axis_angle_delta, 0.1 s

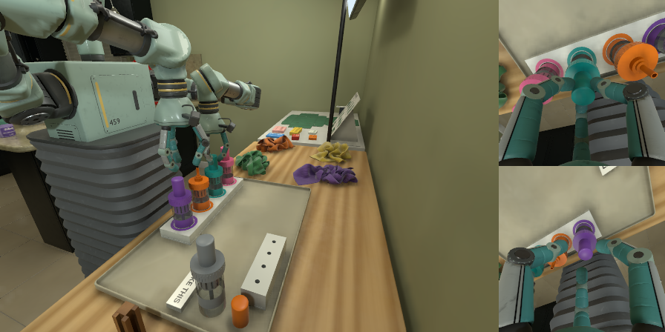R 398 -119 229, -1 0 -100, -86 -50 1, 45, tips 0 -30 147, 26 15 147, -26 15 146. L 366 71 162, 0 0 -100, 21 -98 0, 24, tips 0 22 146, 16 -9 146, -17 -10 146. Base. Camera 739 -537 431, -35 85 -39, 93 37 -2

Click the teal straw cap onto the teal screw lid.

right position: 0.2 -0.2 0.0; rotation: 0.02 0.17 -0.99 0.2; gripper: 4.4; thumb: 0.0 0.1 0.0; index: -0.1 -0.1 0.0; middle: 0.1 -0.1 0.0
left position: 0.0 0.0 -0.1; gripper: 0.8; thumb: 0.0 -1.7 -0.8; index: -2.1 1.2 -1.3; middle: 2.2 1.3 -1.4
base: 0.0 0.0 0.0
